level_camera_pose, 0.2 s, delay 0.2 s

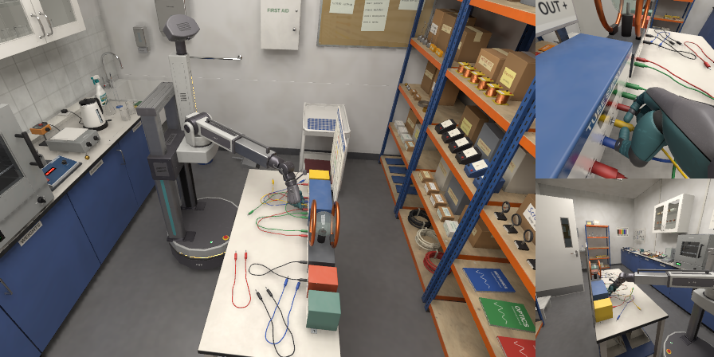R 203 1118 1281, 52 85 9, -16 20 -97, 0, tips 16 35 104, 20 57 103, 7 32 71, -8 29 65, -18 31 58. Base. Camera 1152, 0 59 81, 100 -1 0
R551780570552585509484520403000t500500500i500500500m500500500r500500500l500500500 B500500500

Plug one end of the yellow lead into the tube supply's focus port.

R547780571549586513488521403009t502492501i498511502m500502509r499502509l500501508
